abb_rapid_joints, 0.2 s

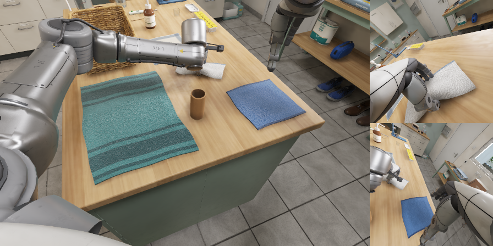R joints 97 39 -64 93 -112 91 -107, 622 20 246, 0 0 -100, 100 0 0, 104, tips 9 -10 133, 25 112 135, 7 113 135, -11 113 131. L joints 70 52 -81 87 42 -60 81, 807 263 19, 7 1 -100, -97 -23 -7, 65, tips 12 -12 134, 25 -94 135, 6 -93 135, -11 -90 131. Torso joints 697. Camera 127 32 511, 59 26 -77, 41 -91 0
T_ROB_R: MoveAbsJ [97.3,38.6,-64.3,92.8,-112.4,91.0,-107.3], vmax, fine, tool0;
T_ROB_R: g_MoveTo 103.7;
T_ROB_R: Set_thumb [8.8,-9.9,133.1];
T_ROB_R: Set_index [24.9,112.2,134.9];
T_ROB_R: Set_middle [6.5,112.7,135.4];
T_ROB_R: Set_ring [-11.4,113.1,131.4];
T_ROB_L: MoveAbsJ [70.1,51.6,-80.7,86.8,41.9,-59.9,81.0], vmax, fine, tool0;
T_ROB_L: g_MoveTo 65.1;
T_ROB_L: Set_thumb [12.3,-12.1,133.6];
T_ROB_L: Set_index [25.1,-93.6,135.4];
T_ROB_L: Set_middle [6.3,-93.2,135.0];
T_ROB_L: Set_ring [-11.2,-89.8,131.4];
Set_torso [697.0];

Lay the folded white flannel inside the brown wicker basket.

T_ROB_L: MoveAbsJ [70.7,51.5,-81.9,86.3,41.7,-59.0,81.6], vmax, fine, tool0;
T_ROB_L: g_MoveTo 56.2;
T_ROB_L: Set_thumb [13.1,-15.8,133.6];
T_ROB_L: Set_index [25.1,-88.4,135.4];
T_ROB_L: Set_middle [6.3,-88.1,135.0];
T_ROB_L: Set_ring [-11.2,-84.8,131.4];
